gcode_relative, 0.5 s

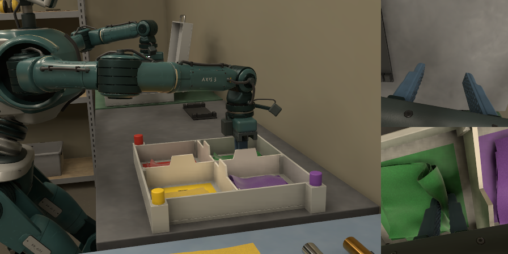R 540 -352 27, 1 1 -100, 1 -100 -1, 13. L 392 349 125, -1 -1 -100, -99 17 1, 60. Base. Camera 232 -1376 401, 17 95 -25, 98 -19 -4

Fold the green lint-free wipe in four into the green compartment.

T1 G91 G1 X-0.2 Y-7.5 Z10.9 A0.0 B0.0 C0.0 S22.3
